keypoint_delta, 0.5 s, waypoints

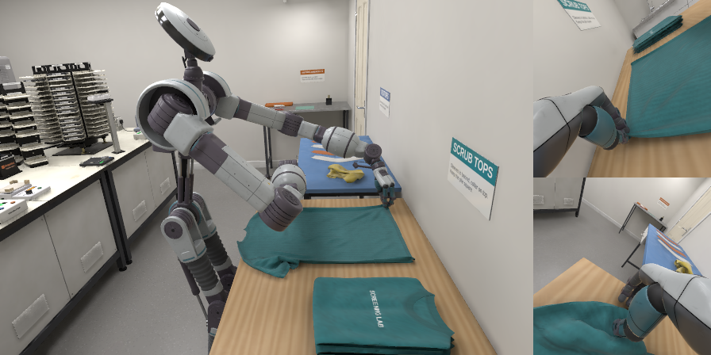R 56 739 1613, 0 100 0, 12 0 99, 38, tips 21 29 153, 30 87 154, 6 87 155. L 516 726 1513, 9 99 -14, -25 16 95, 0, tips 20 -50 154, 30 -63 155, 7 -61 154. Base. Camera 763, -2 35 94, 100 7 0

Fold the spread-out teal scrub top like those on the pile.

R500505500500500504499500496t500500500m500499500 L500501500t507462481i498526487m499512493 B500500500
